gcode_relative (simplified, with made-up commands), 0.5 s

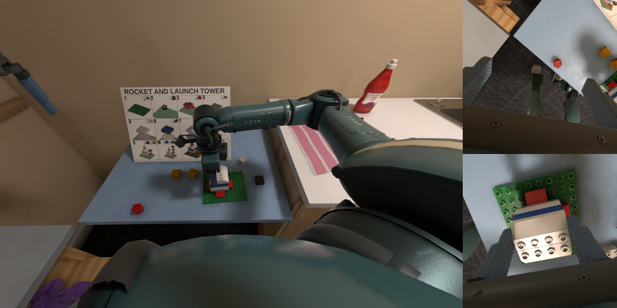R 404 -147 890, 1 0 -100, 91 -41 1, 62. L 559 208 1141, 0 1 -100, 0 -100 -1, 110. Base. Head -30 46. Camera 99 -40 1309, 60 -35 -72, -50 -87 0

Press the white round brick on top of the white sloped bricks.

T1 G91 G1 X0.0 Y-0.1 Z0.8 A-0.4 B0.0 C0.0 S73.6
